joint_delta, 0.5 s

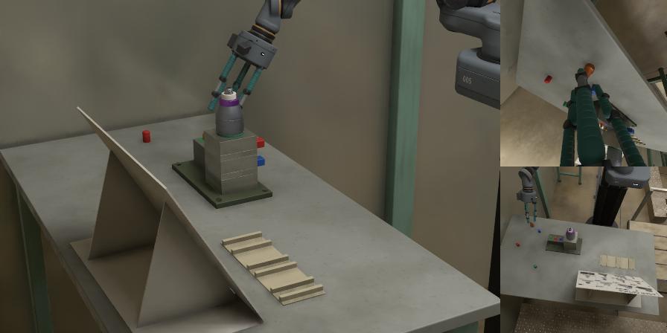R joints 89 -25 73 59 32 48 -15, 432 -599 71, 53 -3 -85, -85 6 -53, 45. Torso joints 868. Camera 1237 1213 719, -40 -83 -38, -90 44 -2

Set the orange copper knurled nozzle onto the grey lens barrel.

R472523565445514484494500
